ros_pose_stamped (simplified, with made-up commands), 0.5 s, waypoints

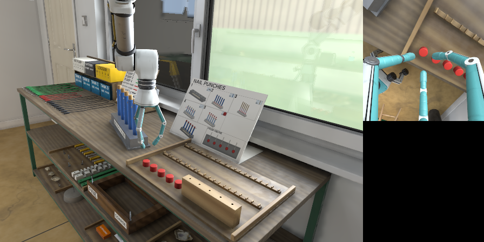R 97 -685 103, 0 1 -100, -89 -46 0, 41, tips 0 -27 200, 23 14 200, -23 13 200. Base. Camera -775 -554 509, 90 -27 -34, -27 -96 4
pose: {position: {x: 0.0970, y: -0.6849, z: 0.1035}, orientation: {x: -0.854, y: 0.520, z: 0.003, w: 0.003}}
gripper: {position: 0.0409}
thumb: {thumb_x: 0.0000, thumb_y: -0.0268, thumb_z: 0.1996}
index: {index_x: 0.0234, index_y: 0.0136, index_z: 0.1998}
middle: {middle_x: -0.0232, middle_y: 0.0132, middle_z: 0.1996}
base: {forward: 0.0000, left: 0.0000, turn_left: 0.000}

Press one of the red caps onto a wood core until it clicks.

pose: {position: {x: 0.0973, y: -0.6858, z: 0.0600}, orientation: {x: -0.855, y: 0.519, z: 0.001, w: -0.002}}
gripper: {position: 0.0412}
thumb: {thumb_x: 0.0000, thumb_y: -0.0270, thumb_z: 0.1997}
index: {index_x: 0.0236, index_y: 0.0138, index_z: 0.1998}
middle: {middle_x: -0.0235, middle_y: 0.0132, middle_z: 0.1996}
base: {forward: 0.0000, left: -0.0003, turn_left: 0.000}
